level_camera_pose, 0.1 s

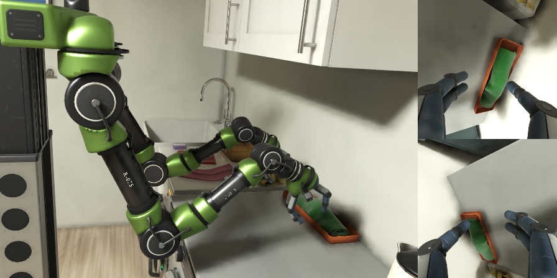R 330 466 930, 41 90 17, -91 42 -3, 60, tips 0 -39 145, 12 38 147, -12 38 147. L 295 474 1248, 44 90 5, 81 -42 42, 68, tips 0 43 145, 12 -41 147, -12 -42 147. Base. Camera 1466, 2 27 96, 100 -7 0
R582617483541590517409542497060t500500500i500500500m500500500 L574618562544590505581458542068t500500500i500500500m500500500 B500500500

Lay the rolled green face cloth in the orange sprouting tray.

done
